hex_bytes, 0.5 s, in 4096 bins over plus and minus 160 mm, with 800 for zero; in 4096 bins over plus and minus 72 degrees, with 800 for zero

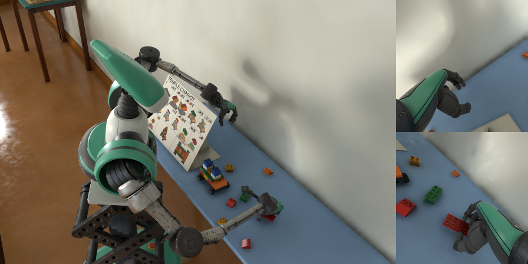R 301 1258 1034, -13 99 8, 60 1 80, 17, tips 17 23 107, 18 65 108, 7 45 63, -10 42 56, -22 42 51. L 167 1133 1487, 0 100 0, -84 0 -55, 42, tips 15 -18 124, 24 -75 125, 6 -75 125, -10 -40 66, -21 -39 59. Base. Camera 1285, 2 63 78, 100 -3 0

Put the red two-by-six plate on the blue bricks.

D758B16377D87FE8D2FA27F78137FD8017E17F28008058118027FB8178057FF80F80080080080080080090D800800800800800800800800800800800800800800800800800800
